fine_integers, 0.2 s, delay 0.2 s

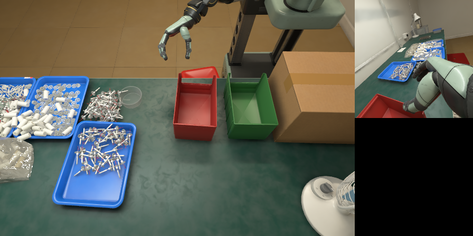R 536 -622 221, 76 3 -64, 4 -100 0, 63, tips 15 8 124, 21 85 125, 4 85 125, -12 86 122. Camera 1115 -604 759, -51 -2 -86, -1 100 -1
53647,-62194,22106,-28308,-619,-13180,6265,1519,778,12421,2099,8548,12518,400,8537,12534,-1236,8611,12151

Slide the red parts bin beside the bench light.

52230,-62207,24062,-28298,-636,-13192,6273,1521,787,12423,2095,8566,12518,402,8554,12536,-1233,8592,12150
